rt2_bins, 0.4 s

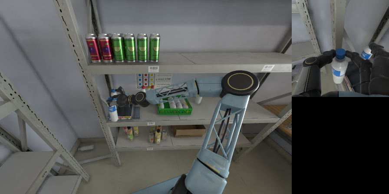R 692 272 1209, 60 76 -27, 79 -62 1, 22, tips 0 -23 175, 30 95 176, 0 22 177, -30 95 176. Base. Head -15 34. Camera 26 180 1650, 80 -22 -56, -27 -96 0

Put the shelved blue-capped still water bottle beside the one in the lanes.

0 165 147 123 127 129 135 243 128 128 128 128 128 128 128 128 128 128 128 128 128 128 128 128 128
